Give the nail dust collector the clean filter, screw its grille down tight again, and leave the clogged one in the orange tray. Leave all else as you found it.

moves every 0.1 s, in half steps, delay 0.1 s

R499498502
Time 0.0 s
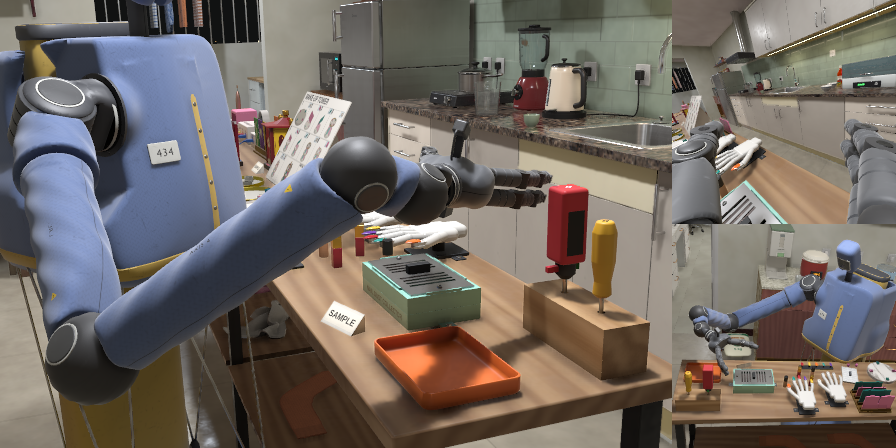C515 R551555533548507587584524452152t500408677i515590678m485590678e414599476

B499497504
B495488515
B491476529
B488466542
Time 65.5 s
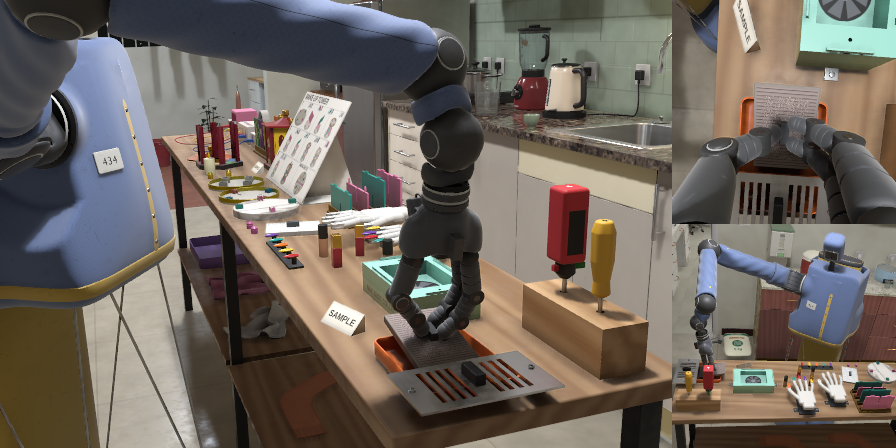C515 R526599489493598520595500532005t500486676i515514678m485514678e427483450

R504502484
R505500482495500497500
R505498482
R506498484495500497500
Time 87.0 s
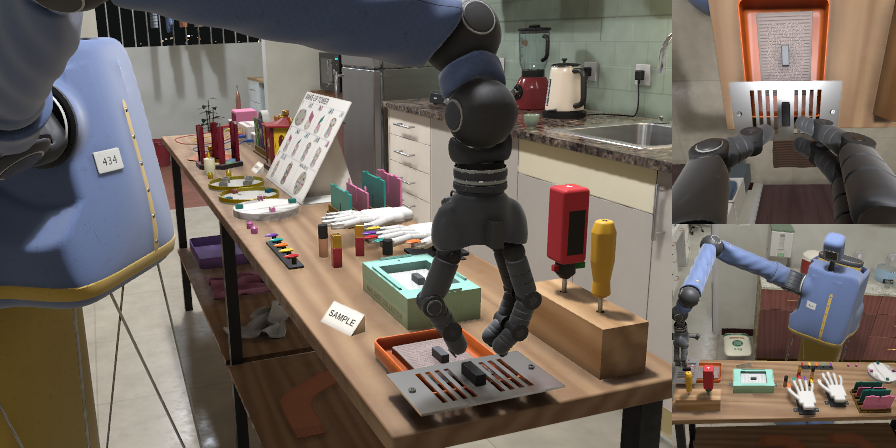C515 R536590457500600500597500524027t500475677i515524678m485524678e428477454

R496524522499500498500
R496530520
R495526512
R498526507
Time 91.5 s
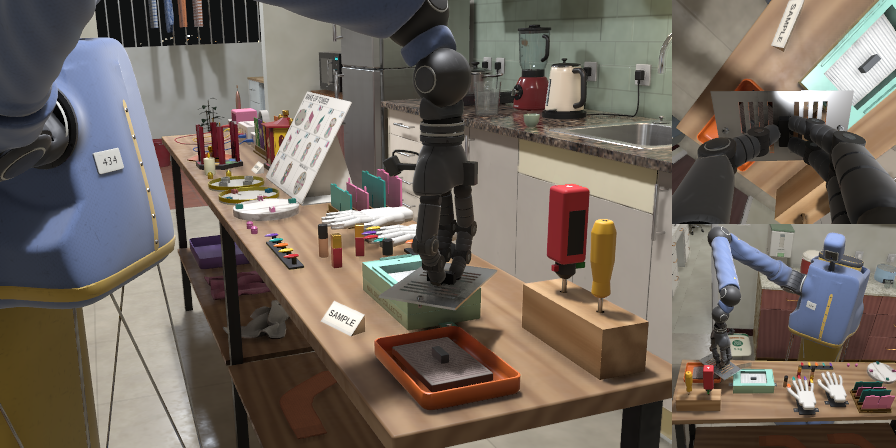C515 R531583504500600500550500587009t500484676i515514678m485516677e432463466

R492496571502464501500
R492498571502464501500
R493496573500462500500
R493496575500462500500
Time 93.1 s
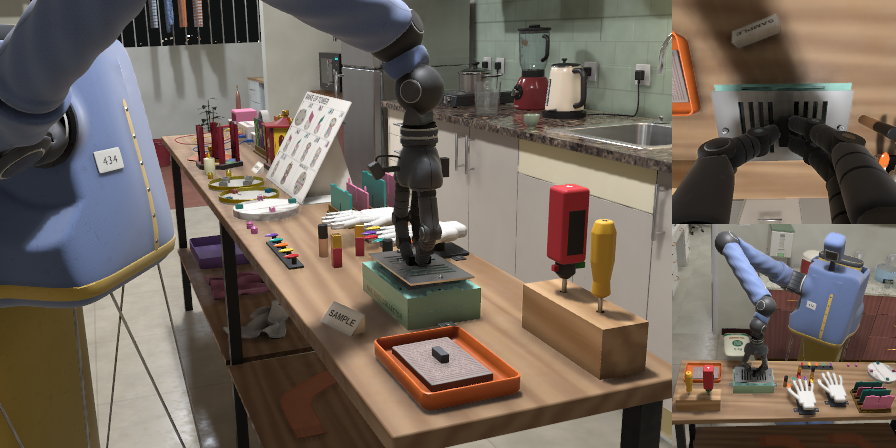C515 R528590546499600501476499597009t500484676i515514678m485516677e448463482

hold
R497500503501500498500
R495502504503500497500
R496504501
R499504502
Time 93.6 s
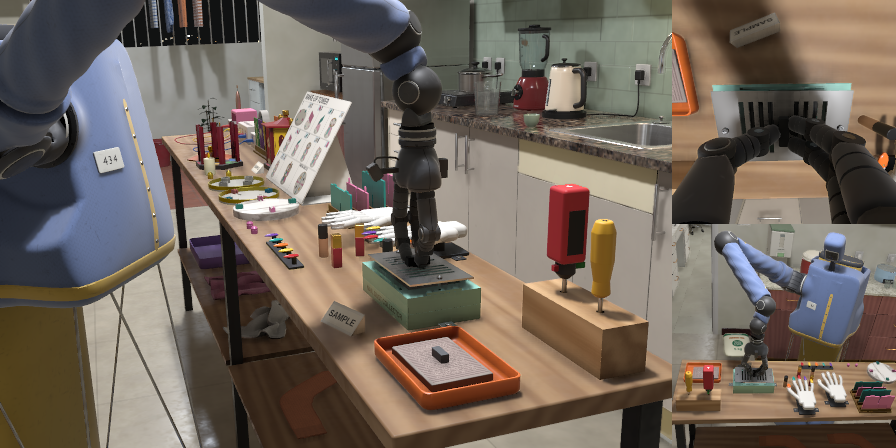C515 R527591546500600502476498597009t500484676i515514678m485516677e447464480

R501504504
R503500503e504502505
R502498499
R497496497
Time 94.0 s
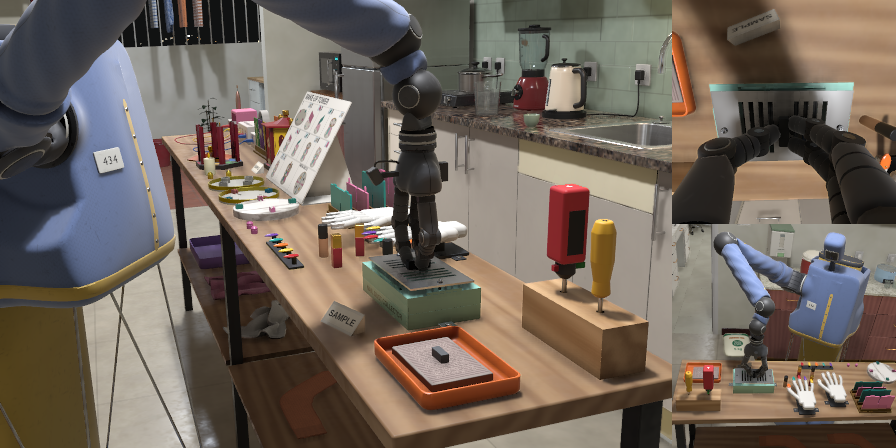C515 R528592546500600502476498597009t500484676i515514678m485516677e447464480

R491496498
R490496503
R495496510
R502498512
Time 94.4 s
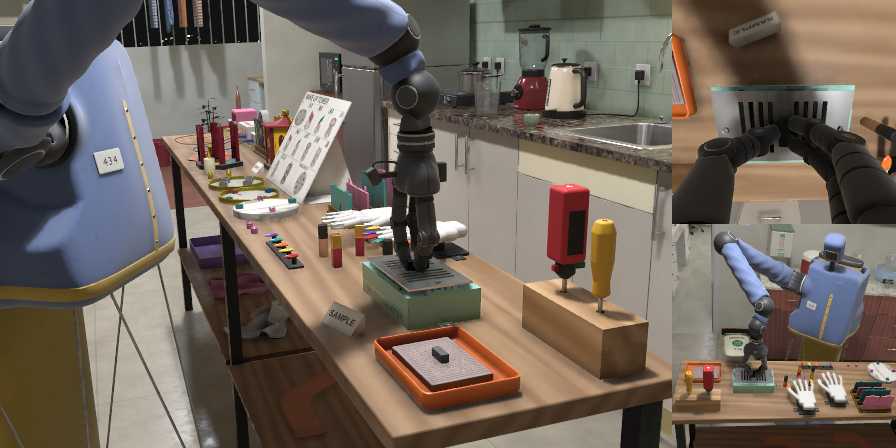C515 R527592545501600502476498597009t500484676i515514678m485516677e447464480

R506498507
R506498500
R501498498
R496498499
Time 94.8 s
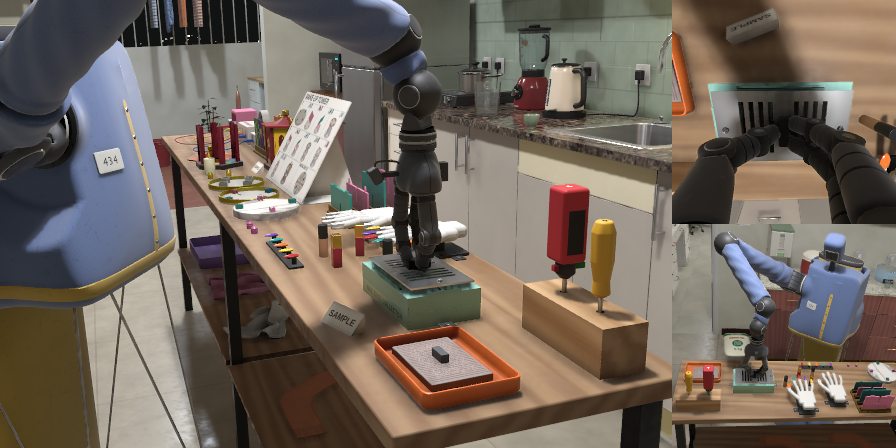C515 R528592546500600502476498597009t500484676i515514678m485516677e447464480

R494498500
hold
hold
hold
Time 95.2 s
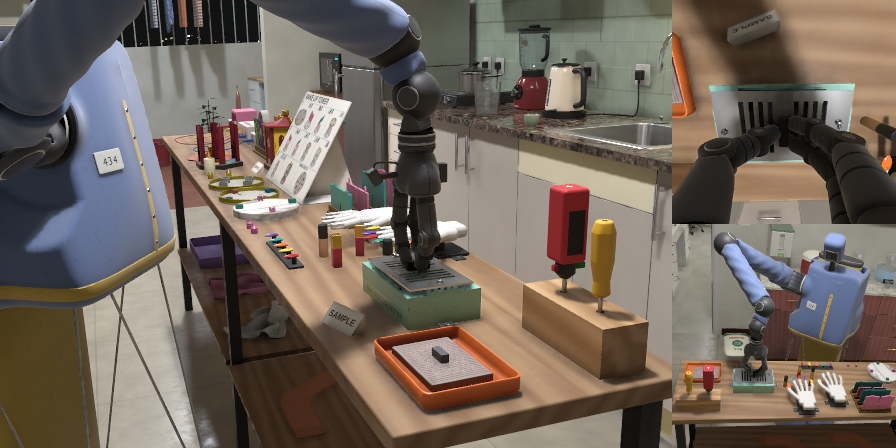C515 R527592546501600502476498597009t500484676i515514678m485516678e447464480

hold
hold
R499494502
R499492502
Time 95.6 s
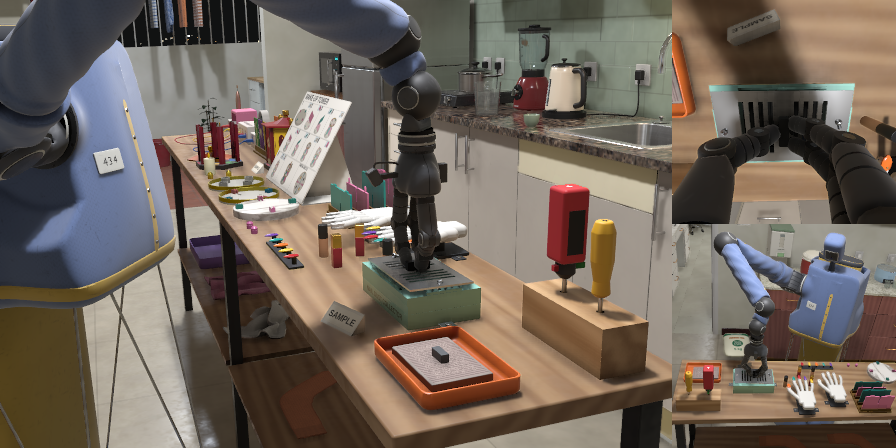C515 R527592546500600502476498597009t500484676i515514678m485516678e447464480

R499490502
R499488502
R499484502
R499482502
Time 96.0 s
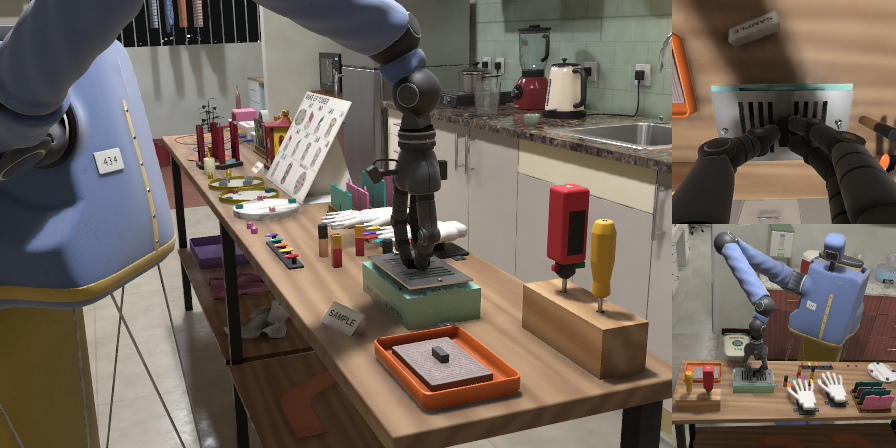C515 R527591546500600502476498597009t500484676i515514678m485516678e447464480

R499482502
R499482502
R498484501
R498486499500498500500
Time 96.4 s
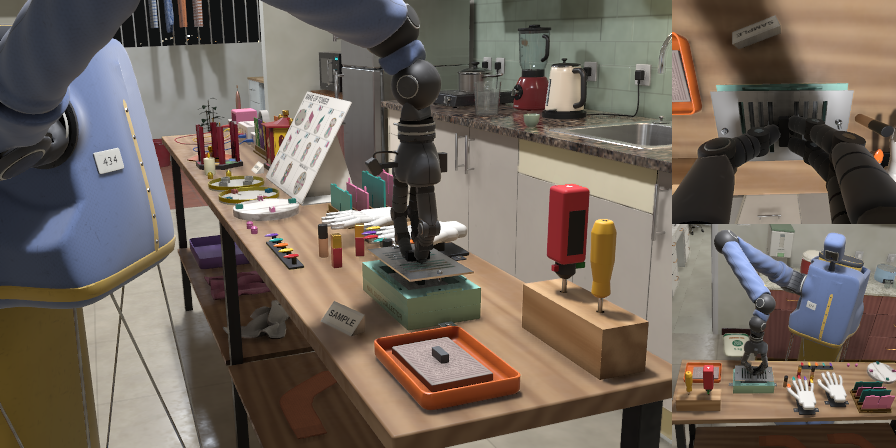C515 R528587546501600502476498597009t500484676i515514678m485516678e445462480

R499488496500496500500e496494501
R500490494500496500500
R501494489500494500500
R500496485500490500500
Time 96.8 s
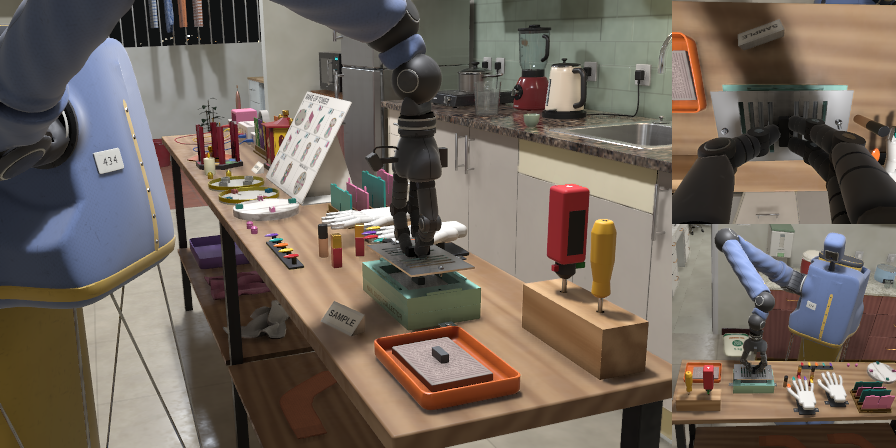C515 R528586544500600502474498597009t500484676i515514678m485516678e444461480

R501496481500488500500
R501496477500486500500
R502498472500484500500
R501498468500482500500e494514479
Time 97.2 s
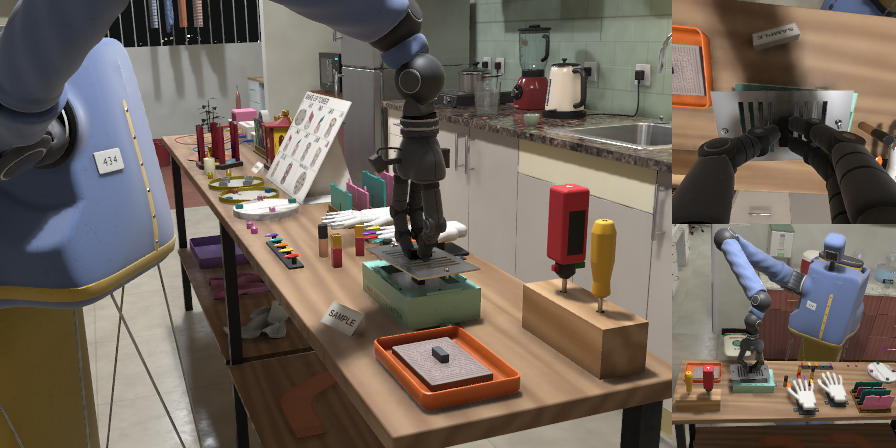C515 R528586540500600503466498594009t500484676i515514678m485516678e442461478

R502496464500480500500e495526470
R503496460500476500500e492522473
R501498456498474501500
R502496451498474501500
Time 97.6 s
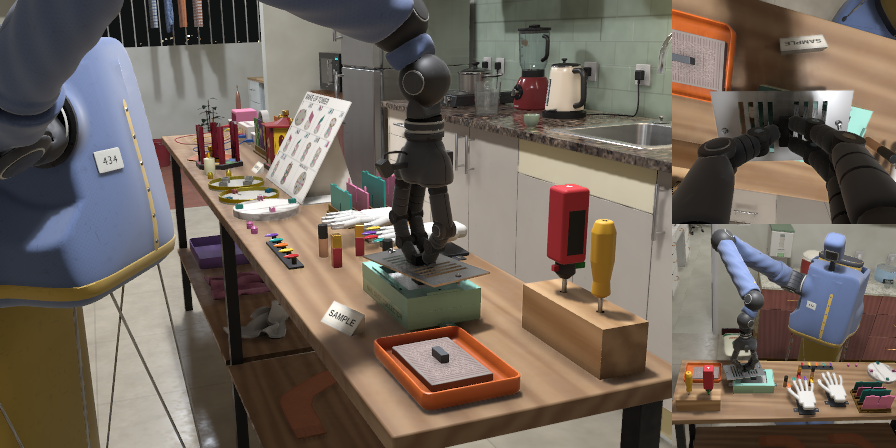C515 R529586531500600503452497588009t500484676i515514678m485516678e440464473

R504494449500472500500
R503496447500470500500e488526468
R504498443499468498500e490530467
R503500441500468500500e487514479
